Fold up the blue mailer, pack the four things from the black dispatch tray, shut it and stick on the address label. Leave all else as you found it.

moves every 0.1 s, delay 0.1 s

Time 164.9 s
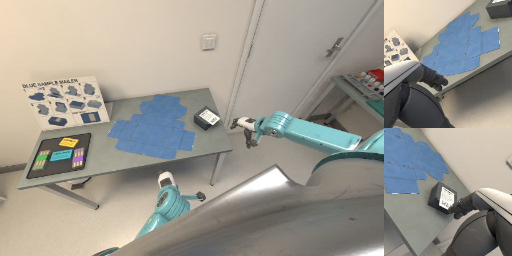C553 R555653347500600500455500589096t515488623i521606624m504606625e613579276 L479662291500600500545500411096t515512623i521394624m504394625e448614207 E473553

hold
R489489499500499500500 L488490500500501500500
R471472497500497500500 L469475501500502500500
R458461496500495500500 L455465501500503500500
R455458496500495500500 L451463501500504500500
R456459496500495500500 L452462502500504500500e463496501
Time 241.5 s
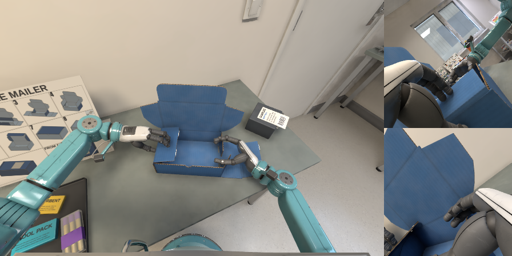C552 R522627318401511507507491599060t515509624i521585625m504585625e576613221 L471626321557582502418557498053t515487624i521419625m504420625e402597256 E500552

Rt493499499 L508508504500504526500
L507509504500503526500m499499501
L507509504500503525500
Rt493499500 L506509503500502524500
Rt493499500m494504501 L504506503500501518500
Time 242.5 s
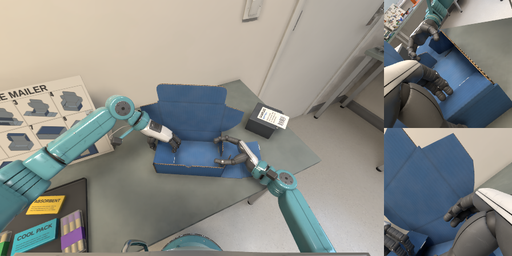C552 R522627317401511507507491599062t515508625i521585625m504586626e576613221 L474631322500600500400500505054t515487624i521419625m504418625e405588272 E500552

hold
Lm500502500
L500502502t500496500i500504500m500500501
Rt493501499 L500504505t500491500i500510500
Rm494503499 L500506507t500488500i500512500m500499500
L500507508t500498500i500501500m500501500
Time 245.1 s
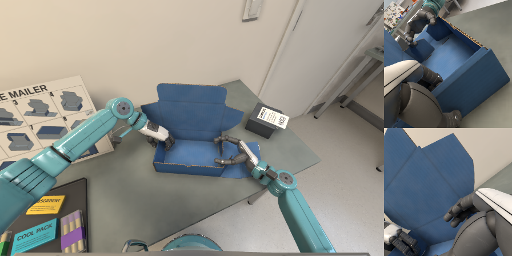C552 R522627318401511508507491599061t515509624i521585625m504585625e576613221 L469639329500600500400500505016t516465622i522435624m504434624e408589274 E500552

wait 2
Rt495499500m496501500
Rt499504500i500497500m499499500
R499511502t500508500i500494500m500497500
R493504502t499513499i500492500m499496500
R491496501t498510499 L498504502501500499500
R494488501t499504499i500499500m497499500 L497507501504500496500
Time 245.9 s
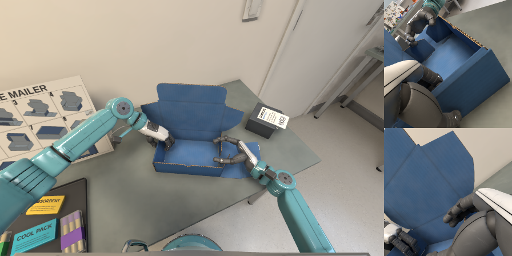C552 R521627318401511508507492599052t517514625i521580625m507583625e576613220 L469639328500600500400500505015t515465622i522436624m504434624e408588274 E500552

R497484500t499491500i500507500m498503500 L497510499508499494500t501487497i499514496m500506498
R500500500500500500500 L500500500500500500500
Rt500491500m500503500
Rt500496500 Lt503486496i499512496m500505499
hold
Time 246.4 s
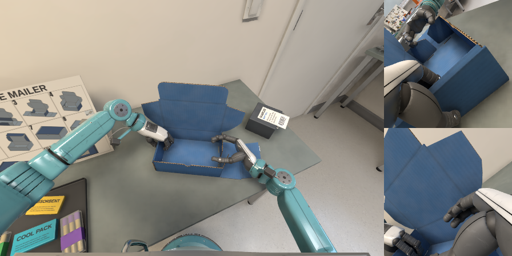C552 R520625317401511507507494600059t515510624i521584626m504585625e577612219 L469639328503600503400503505010t514464623i522440624m504438623e407589272 E500552

Lt503484495i499513496m500505499
hold
R499498500 L499502500501500499500t503484494i499514495m500506498
R498494499499500501500 L498505500502500498500
R498491499 L497508499507499495500
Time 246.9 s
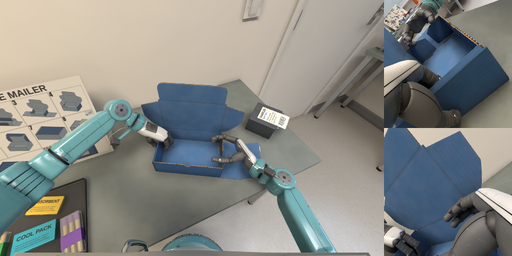C552 R520624317401511507507494600061t515509624i521584625m504585625e577612220 L469639328503600503400503505009t515464623i522441625m504439624e406589271 E500552

R500491500 L497512498513498492500
R500493500 L497514497518498490500
L498513496521497490500
L498511496521497492500
L499510496519497495500
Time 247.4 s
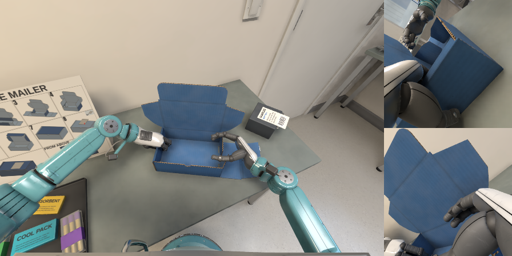C552 R519620317401510507507495600061t515509624i521584625m504585625e579612219 L468642329517594529402517504004t515461622i522443623m504441623e400594259 E500552

L500509497516497497500t504487496m500506498
L500509497514497499500
L500510497515497500500t502483494i499510497m500504499
L500512497516498500500
L500511497514498500500
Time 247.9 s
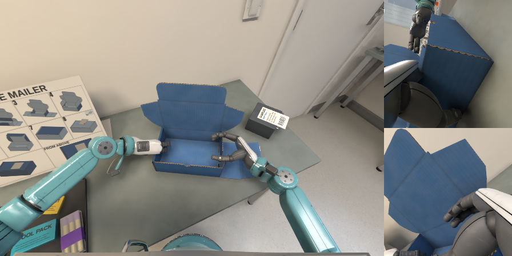C552 R519620317401510507507495600061t515509624i521584625m504585625e578612219 L468641329520581555402521504005t516463623i522444623m504441624e396598247 E500552

L499512498511499501500t502481492i498511496m501505498
hold
L500513498
hold
hold
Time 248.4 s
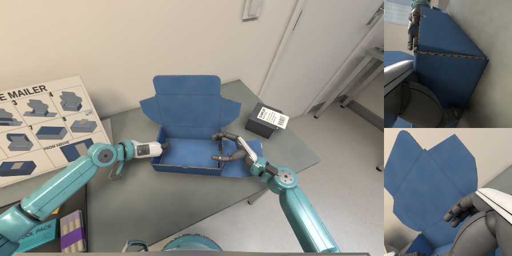C552 R519620317401510507507494600061t515509624i521584625m504585625e578612220 L468641329517577561402520502005t517462623i521443624m505440624e396599244 E500552

hold
hold
Rm500499500
R499500501
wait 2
L501512497509501499500
L501512497511501499500
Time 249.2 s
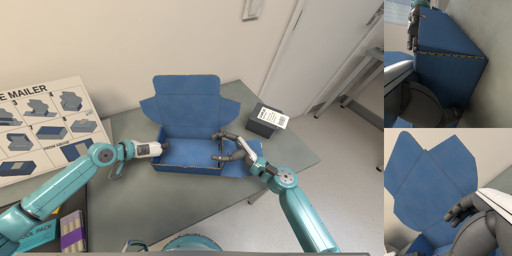C552 R519620317401510507507495600061t515509624i521584625m504585625e578612220 L468641329517577561402520502005t517462623i520443624m505440624e396599244 E500552

L501513497513501499500
hold
L501515496
hold
L502516495504498494500
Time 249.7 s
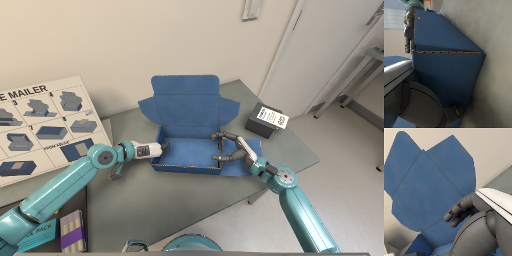C552 R519620317401510507507494600061t515509624i521584625m505585625e578612220 L467640330515572567401516506005t520462623i520443625m505441624e396599243 E500552

hold
hold
R514495501t500503500i500497500m499497500 L503516496496500493500
R531490501t500505500i500495500m499495500 L503515496490501493500
R540491502 L504512497488502494500
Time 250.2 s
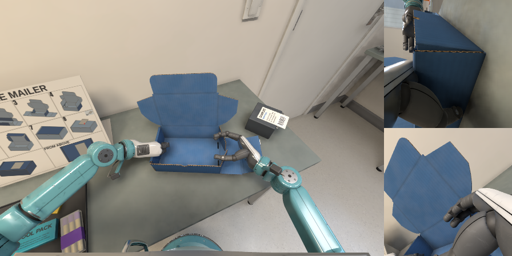C552 R526618317401511507507495600057t515511624i521582625m504583625e582611219 L467641329517579559402519503004t516461623i520443625m505441624e396598245 E500552

R539496502t500504500i500495500m500495500 L504509500490505498500
R531499502t500504500i500496500m500495500 L503507501488505499500
R521500502t500504500 L502507501487504500500
R510500502t500505499i500496499 L502507500491503500500
Rt500501500i500499500
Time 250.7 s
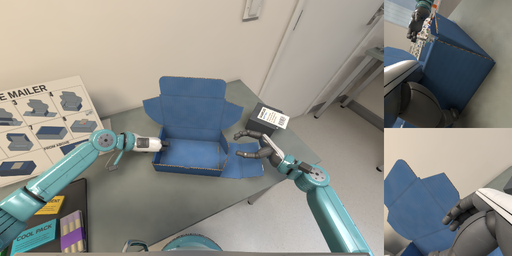C552 R540616317401510507507495600046t515516624i521577625m504576625e588609219 L468642329520589541402521504004t513460622i520443625m505440624e397596252 E500552

Rt500501500
hold
R500501501499500497500
R500503502497501483500
R500505502495501469500
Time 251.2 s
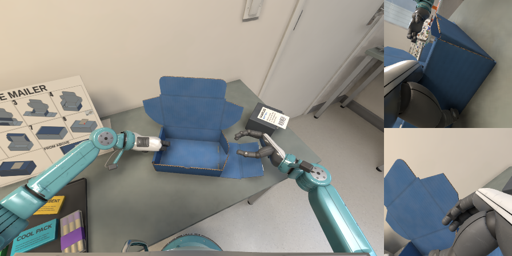C552 R540617318402521507507496600044t515518624i521576625m504576625e593607219 L468642329521589541402521505004t513460622i520443625m505440624e398596253 E500552

R499505501496501466500
R498504501497501468500
R497509502496502469500 L501507499
R496522504496503469500
R493531505496503473500
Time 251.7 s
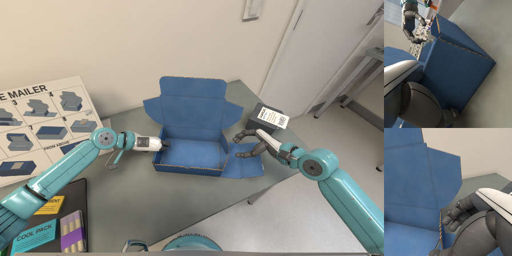C552 R539625318432573506508499600043t515518624i521576625m504576625e602602226 L468642329521589541402521505004t513460622i520443625m505440624e398596253 E500552

R489526504498502484500
R486517503
R484509502
R482503502
R482500502
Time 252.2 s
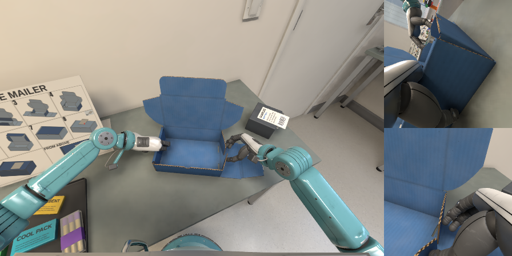C552 R532633320442582506510500600043t515518624i521576625m504576625e593607230 L468642329521589541402521505004t513460622i520443625m505440624e398596253 E500552

R482500502 Lt506484494i500513494m500507497
R481501502
R483501502
R490501501
R499500501t500499500
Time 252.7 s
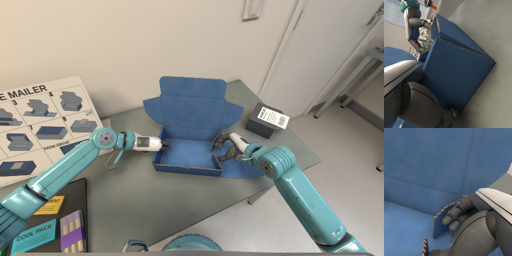C552 R524633320442582506510500600043t515518624i521576625m504576625e586610231 L468642329521589541402521505004t514460622i520443624m505440624e398596253 E500552

R511497500
R521495499
R525495498
R523496498
R514498499
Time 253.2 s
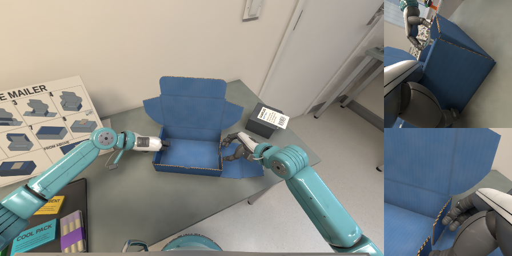C552 R532631319442582506510500600044t515517624i521576625m504576625e592607230 L468642329521589541402521505004t514461622i520443624m505440624e398596253 E500552

R506499501
R502500501
hold
hold
L500500501500500500500
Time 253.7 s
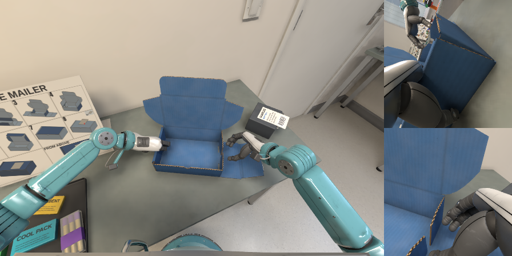C552 R535630319442582506510500600044t515517624i521576625m504576625e595606229 L468642329521589541402521505004t514461622i520443624m505440624e398596253 E500552

hold
hold
L500501500
hold
R508491499501498499500 Lt503491498i500507498m500503499
R524475498502494498500 Lt501500500i500501500m500501500
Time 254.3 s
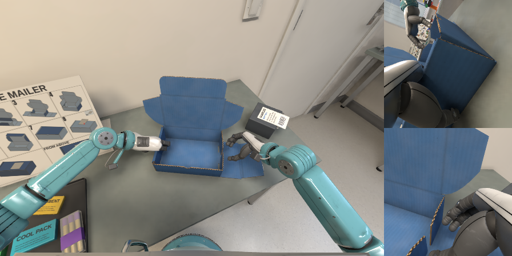C552 R535630319442582506509500600044t515517624i521576625m504576625e595606229 L468642329521589541402521505004t514461622i520443624m505440624e398596253 E500552

R531470498506485496500 L500496501498501501500t500501500i500499500m500499500
R525478499510474493500 L501488502497502502500t500502500i500499500m500499500
R517487500513467491500 L501471503496503503500t500502499i500498499m500498499
R513492500515464491500e527469518 L500454501492503504500t500502500i500497500m500497500
R511495500515464491500e514479518 L509448498487502506500t501511501i500490500m500490500
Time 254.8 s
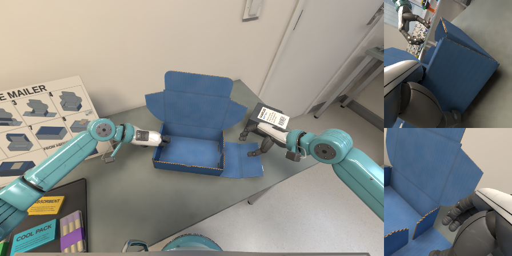C552 R548619318452588498467485593044t515517624i521576625m504576625e615590234 L468633329519591536402518507010t514464622i521440625m505438624e397593256 E500552

R509497500515464491500e505488519 L526457493481500509500t501514502i500488501m500489501
R509499500515464491500 L541478491479499511500m499493501
R509501499514464491500 L548504492480497511500
R509505498514464490500 L539527495486497508500m499500500
R510510498515464490500 L521546497493498504500
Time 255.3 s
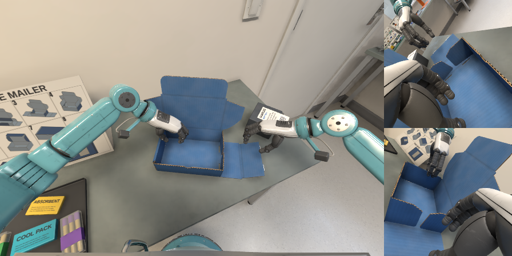C552 R554619317472596497412476540044t515517624i521576625m504576625e617584247 L486624324501600502400501501035t515478624i521428625m504428625e412587277 E500552

R512521498512471491500 L506551498t500501500
R513536499506484493500 L501545499i501500500
R511536499502494496500 L500533500
R506519499 L500520500
R501505500500500499500 L499513499
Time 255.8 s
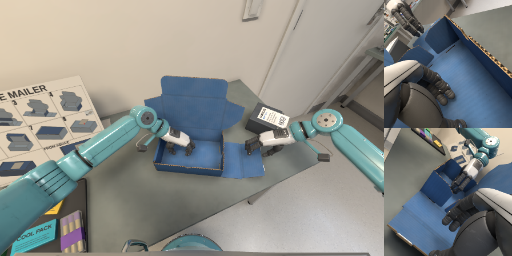C552 R560632317482598502402482511044t515517624i521576625m504576625e614586250 L488642324501600500400501500037t516480624i521428625m504428625e417593274 E500552

hold
L498513499i499498500
R500500501 Lt499498500
Lt499497500
R501505501t500496500i500505500m500505500 Lt499498500
R501515501 Lt500495500i500502500m500501500
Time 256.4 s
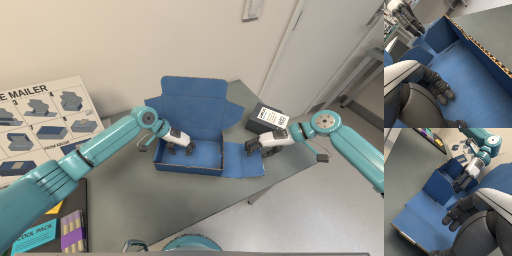C552 R560633317483598502402482511044t515517624i521576625m504576625e613586250 L488642325500600500400500500037t515480624i521429625m504428625e418593275 E500552

R497519502500501502500 Lt500491499i500504500m500502500
R492516502501501506500
R491506502501500508500
R494495502501500509500
R493484502501500507500 Lt500492499
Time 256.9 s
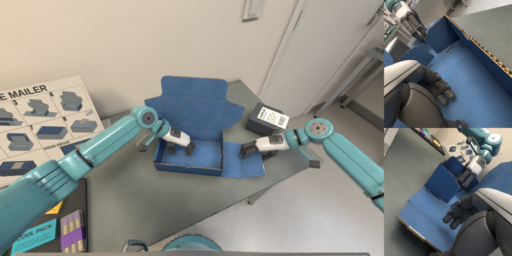C552 R557639318474597503404474511053t515513624i521581625m504581625e610590249 L488642325500600500400500500036t516481624i521429625m504430625e418593275 E500552

R489476502 Lt500493500i500503500
R484472503500500501500t501500500 Lt500494500i500502500m500499500
R479471504
R475471504 Lt499495500i499501500
R470471504 Lt499496500i499500500
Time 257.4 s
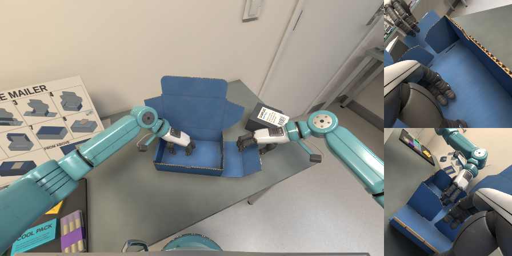C552 R550627318469595504406469511054t515512624i521581625m504581625e611589251 L488642325500600500400500500036t516480624i522429625m504429625e418593275 E500552

R465473505t500502500 Lt499497500m500499500
R461477505
R458482505t500503500
R458489505
R459495506t501503500 Lt500496499
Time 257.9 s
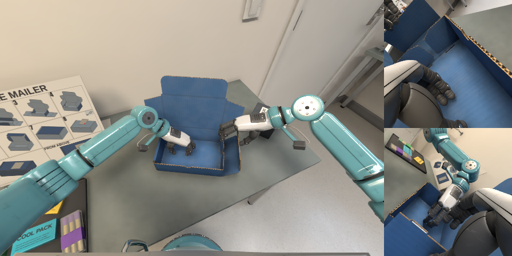C552 R531613320470595504406469511055t515511624i521581625m504581625e605589260 L488642325500600500400500500037t516481624i521429625m504428625e418593275 E500552

R460500506t501503500 Lt500495499i500501500
R469502504t501503500 Lm500501500
R485502502 Lt500492500i500502500
Lt500491500i500503500m500502500
Lt500491499
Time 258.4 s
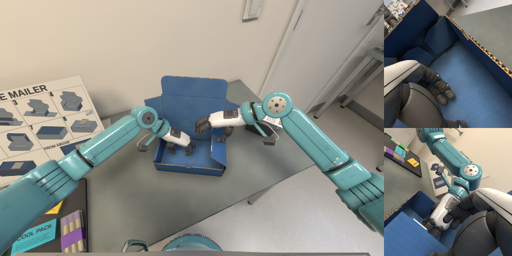C552 R514612322469595504406469511052t515513624i521581625m504581625e595592267 L488642325500600500400500500037t516481624i521429625m504429625e418593275 E500552

R500501502
R510494501500500501500 Lt500494499i500502500m500499500
R528480498500500503500t500501500 Lt499495500i500501500
R545478496500500503500 Lt499496500
R555489495 Li499500500
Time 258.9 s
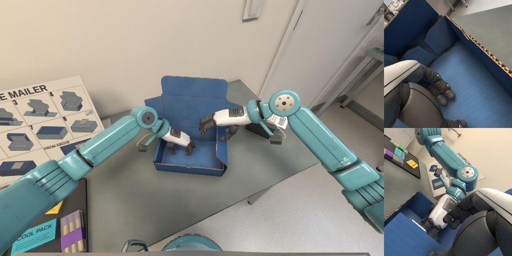C552 R522607321467594504406467511052t516514624i521581625m504581625e602589264 L488642325500600500400500500036t516480624i522429625m504429625e418593275 E500552

R559499494t499500500
R560502494t500499500
R560505494499500499500 Li500501500
R559510494 Lt500495500
R553521495t500499500
